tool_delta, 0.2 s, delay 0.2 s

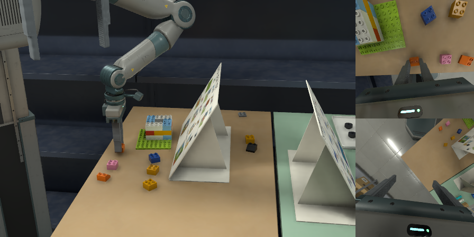R -208 228 865, 0 100 0, 83 0 56, 128. L -226 757 1484, 0 100 0, -5 0 -100, 31. Base. Camera 1604, -1 40 91, 100 2 0

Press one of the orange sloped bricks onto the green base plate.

R500500500 L544515483500500459469 B500500500
